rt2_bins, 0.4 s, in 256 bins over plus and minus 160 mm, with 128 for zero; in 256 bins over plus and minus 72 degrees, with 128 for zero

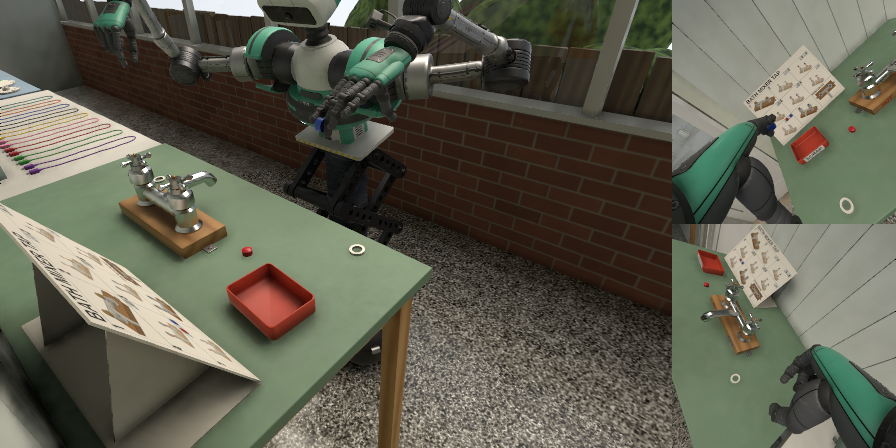R 467 -325 1161, -1 1 -100, 85 53 0, 18, tips 15 24 124, 15 70 125, 6 44 74, -10 40 66, -21 39 59. L 417 413 1123, 20 -3 -98, -97 16 -20, 96, tips 14 36 106, 28 -137 105, 5 -124 122, -13 -131 105, -31 -125 83. Base. Camera 944 836 1380, -61 -56 -56, -66 75 -4

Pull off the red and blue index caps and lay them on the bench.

0 128 128 128 128 128 128 208 128 128 128 128 128 128 128 128 128 128 128 128 128 128 128 128 128 128 128 128 128 0 128 128 128 128 128 128 128 128 128 128 128 128 128 128 128 130 125 128
